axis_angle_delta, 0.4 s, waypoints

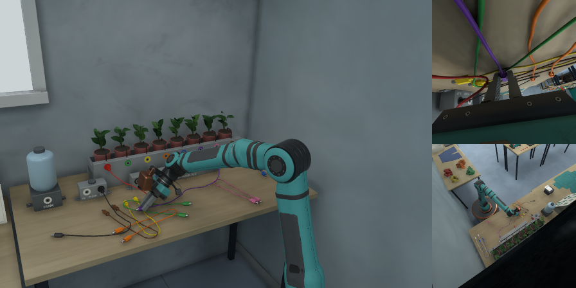R 751 235 24, 9 69 -72, -99 13 0, 16. Camera -440 917 910, 68 -61 -40, -65 -76 5

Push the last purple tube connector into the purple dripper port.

position: -0.1 -1.2 1.8; rotation: -0.23 0.50 -0.83 0.1; gripper: 0.0
